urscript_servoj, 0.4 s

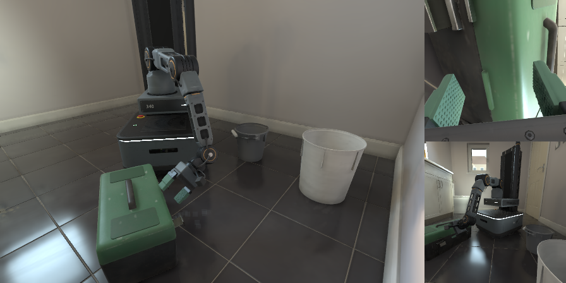R joints -24 88 68 -81 58 65, 580 64 166, 43 -72 -54, 22 -49 84, 81. Torso joints 21. Camera 1211 162 637, -91 8 -41, 9 100 -2
servoj([-0.4274, 1.5344, 1.1900, -1.4120, 1.0131, 1.1382])
rq_move(35)
set_torso([0.021])

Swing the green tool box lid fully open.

servoj([-0.3885, 1.4946, 1.2870, -1.2917, 1.0192, 1.1391])
